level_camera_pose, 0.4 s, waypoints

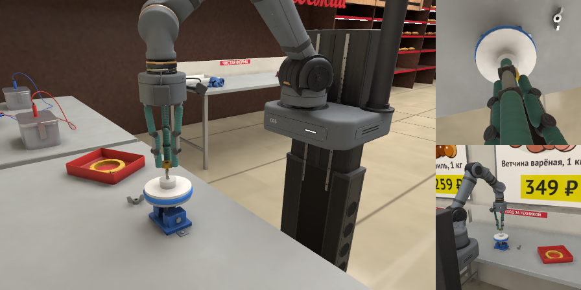R -117 275 658, 0 100 0, -92 0 39, 26. Base. Camera 444, 0 34 94, 100 -1 0
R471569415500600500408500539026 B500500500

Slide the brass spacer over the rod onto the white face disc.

R471569415500600500408500539024 B500501500
